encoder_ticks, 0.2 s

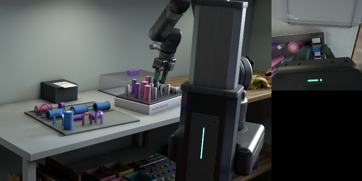R joints -47 47 82 9 40 -35, 476 385 76, 5 21 -98, 97 -25 0, 49. Torso joints 417. Base. Camera -1404 -274 514, 90 37 -23, 39 -92 6
1514,2581,2982,2156,2507,1644,49,417,0,0,2048

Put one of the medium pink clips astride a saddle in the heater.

1514,2557,2975,2150,2538,1652,49,417,0,0,2048
